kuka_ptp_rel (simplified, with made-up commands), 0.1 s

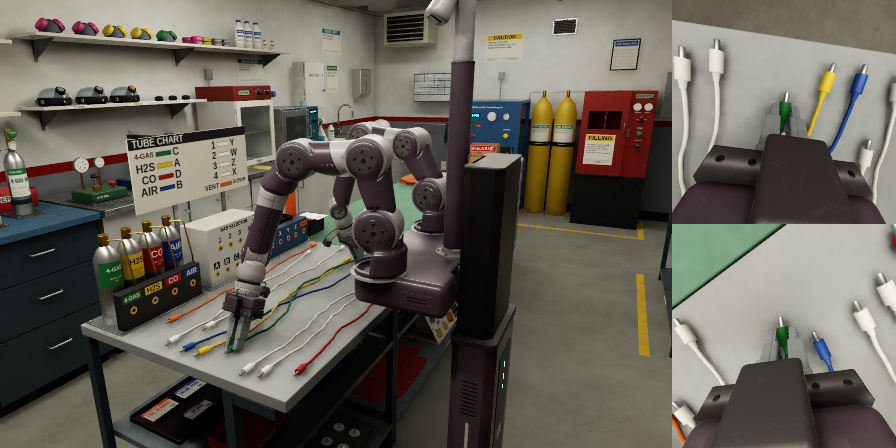R joints 8 29 43 89 -48 34 147, 379 -326 17, -16 -40 -90, -93 37 0, 15. L joints 14 8 72 79 -64 27 132, 369 356 17, 3 42 -91, 100 -7 0, 15. Torso joints 749. Base. Camera -385 1137 623, 49 -83 -28, -86 -50 -2

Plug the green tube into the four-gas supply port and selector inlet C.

R: PTP_REL {A1 -0.69, A2 -1.84, A3 -0.20, A4 1.46, A5 0.09, A6 0.18, A7 -1.04}
R: GRIP(0.2)
L: PTP_REL {A1 -0.20, A2 -1.68, A3 -0.84, A4 1.90, A5 0.52, A6 -0.01, A7 -1.41}
L: GRIP(0.0)
